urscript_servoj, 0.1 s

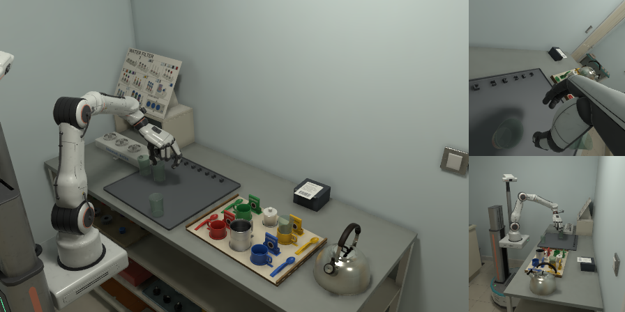R joints -28 12 103 -65 85 81, 579 125 135, -1 -2 -100, 46 -89 1, 72, tips 21 19 177, 33 113 178, 9 113 178, -14 57 94, -30 55 84. Torso joints 459. Base. Camera -514 -1250 1113, 66 58 -48, 66 -75 -1
servoj([-0.4926, 0.2126, 1.8010, -1.1271, 1.4790, 1.4218])
rq_move(120)
set_thumb([0.021, 0.019, 0.177])
set_index([0.033, 0.113, 0.178])
set_middle([0.009, 0.113, 0.178])
set_ring([-0.014, 0.057, 0.094])
set_little([-0.030, 0.055, 0.084])
set_torso([0.459])
set_base([0.000, 0.000, 0.0000])

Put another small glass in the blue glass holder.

servoj([-0.5517, 0.2491, 1.7500, -1.1012, 1.4099, 1.3693])
set_thumb([0.021, 0.020, 0.177])
set_index([0.034, 0.114, 0.178])
set_base([0.000, 0.000, -0.0003])
